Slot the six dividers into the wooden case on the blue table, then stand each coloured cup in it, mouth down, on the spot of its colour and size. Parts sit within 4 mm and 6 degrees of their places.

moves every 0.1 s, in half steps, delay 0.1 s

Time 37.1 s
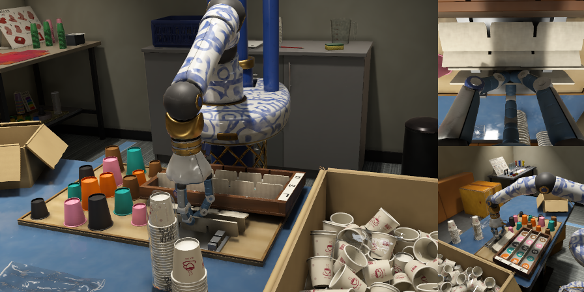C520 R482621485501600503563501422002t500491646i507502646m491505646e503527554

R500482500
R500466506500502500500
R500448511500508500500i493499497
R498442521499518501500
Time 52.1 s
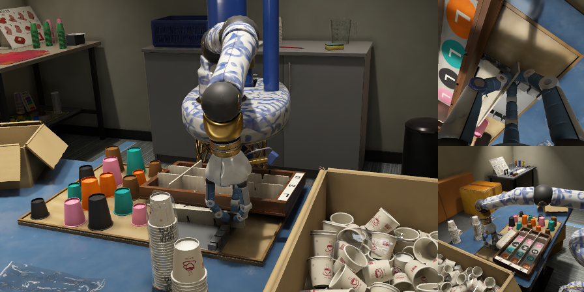C520 R503618482506599514464515408008t500493646i512508647m488508647e511538552

R500488500
R499490501
hold
R500498500
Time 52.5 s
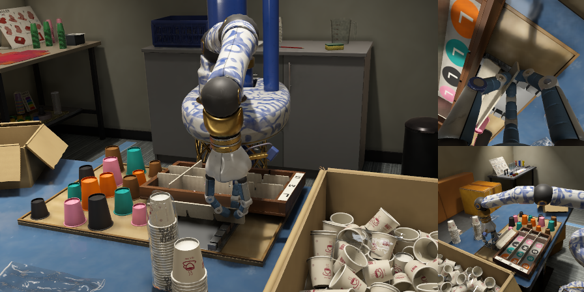C520 R503616482506599514464516408007t500492646i512507647m488507646e511538552

hold
hold
R500498503
R501496504e513496505
R503494506
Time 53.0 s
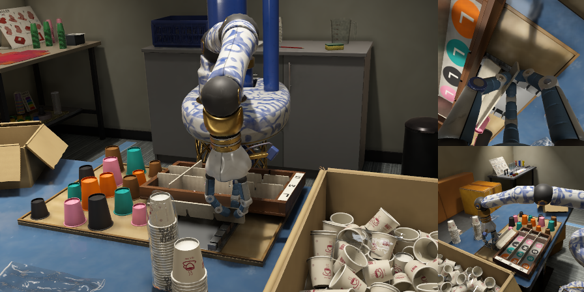C520 R503616482506599514464516408007t500492646i512507647m488507646e511537552

R503496506
R501496504
R501496504
R503496506
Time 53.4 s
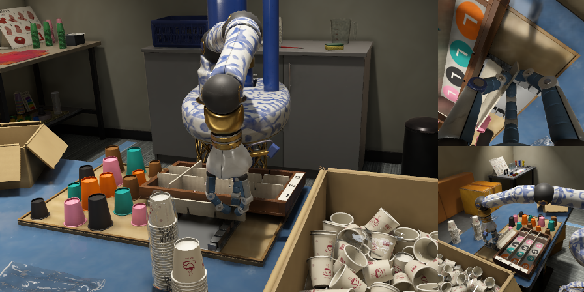C520 R504615483506599514464515408007t500492646i512507647m488507646e513536553

hold
hold
hold
hold
